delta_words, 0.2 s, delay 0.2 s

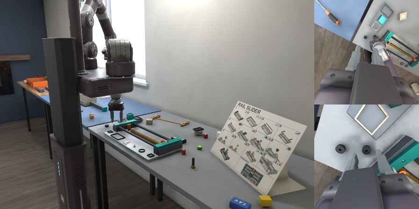R -274 512 1600, 0 100 0, 100 0 -7, 49. L -306 191 1706, 0 100 0, 85 -1 -53, 32. Base. Camera 567, 0 24 97, 100 1 0

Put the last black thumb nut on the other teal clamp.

R left 1 down 24 L down 23 away 1 B500500500
